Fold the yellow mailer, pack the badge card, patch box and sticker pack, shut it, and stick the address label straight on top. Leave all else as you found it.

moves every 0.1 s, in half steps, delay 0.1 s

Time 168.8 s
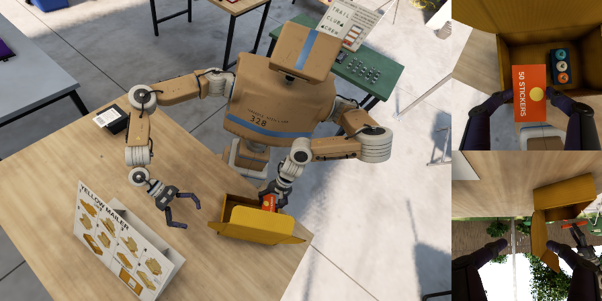C558 R496697295581539456551493586064t500460640i500540641e447646384 L577710313493595471402500522050t500538646i500472645e629613333

L473546446
R506494500 L485570450
L492584468
R504496502 L498582486
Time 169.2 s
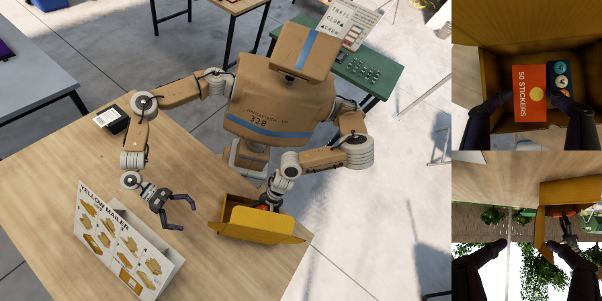C558 R493696293584531456546500589064t500460640i500540641e448651383 L571721303493595470403500522050t500538646i500472645e622623332

L502574496e494574486
L504556500e502572486
L506540502e504558490
L504520502
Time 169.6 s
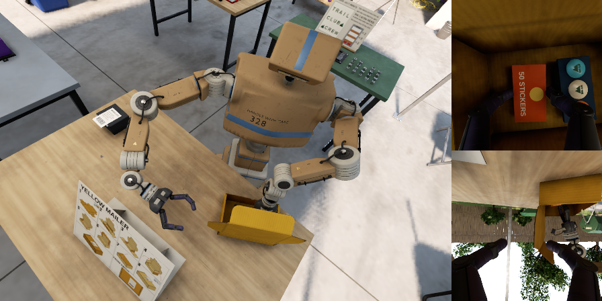C558 R494696293584531456547500588064t500460640i500540641e448652383 L571735301493595470403500522050t500538646i500472645e620637329

hold
hold
hold
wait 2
R502496504
